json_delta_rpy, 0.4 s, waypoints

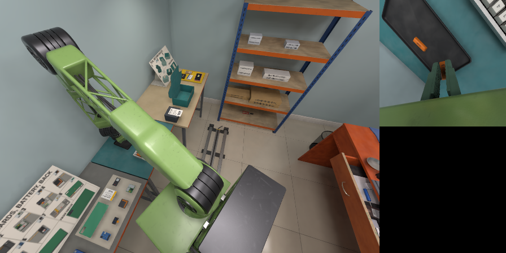R 765 -13 71, 25 -22 -94, -94 17 -29, 13. Base. Camera -12 137 992, 40 -48 -78, -77 -64 0

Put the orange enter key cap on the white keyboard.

{"arm": {"position": {"x": -14.3, "y": -7.3, "z": -0.9}, "rotation": {"roll": 13.3, "pitch": 10.4, "yaw": -31.8}, "grip": 0.09}, "base": {"forward": 0.0, "left": 0.1, "turn_left": 0.0}}
